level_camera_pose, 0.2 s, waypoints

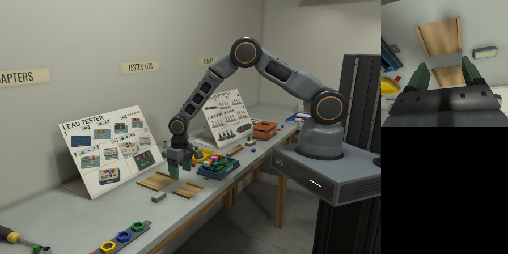R -41 463 995, 1 100 0, -58 1 -81, 70. Base. Camera 540, 0 28 96, 100 1 0
R490616499501600500442501419070 B500500500

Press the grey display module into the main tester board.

R480617490500600500442500419070
